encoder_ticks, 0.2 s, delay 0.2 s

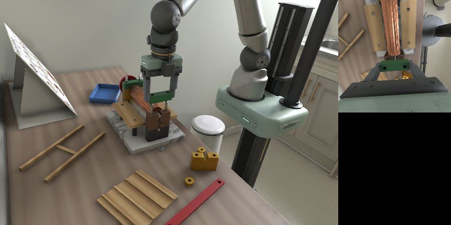R joints 17 22 31 105 -13 56 -70, 515 72 180, 0 0 -100, -100 1 0, 75. Torso joints 499. Base. Camera 851 637 506, -48 -72 -50, -86 51 8
2237,2296,2401,3244,1897,2690,1257,75,499,0,0,2048

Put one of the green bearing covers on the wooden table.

2215,2315,2402,3163,1895,2755,1263,65,499,0,0,2048
